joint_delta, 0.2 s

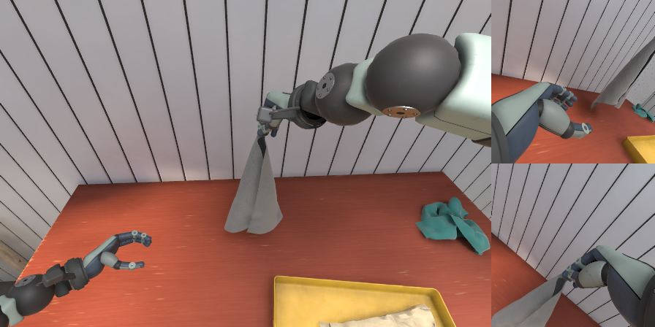R joints 143 35 74 110 57 0 -8, 516 -58 1281, 21 33 -92, 97 8 24, 0, tips 11 43 101, 18 37 104, 3 44 106, -11 38 102. L joints 91 87 48 116 -16 -24 -34, 420 221 1020, -1 -97 -26, -100 2 -1, 47, tips 12 -9 105, 18 -69 105, 3 -69 105, -11 -69 102. Torso joints 801. Base. Head -3 42. Camera 137 -3 1541, 74 -4 -67, -5 -100 0

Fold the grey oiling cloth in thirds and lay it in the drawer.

R500501500500500500500500t507529478i497480487m501487493r500501500 L500500500500500500500501t500500500i500500500m500500500r500500500 E500500
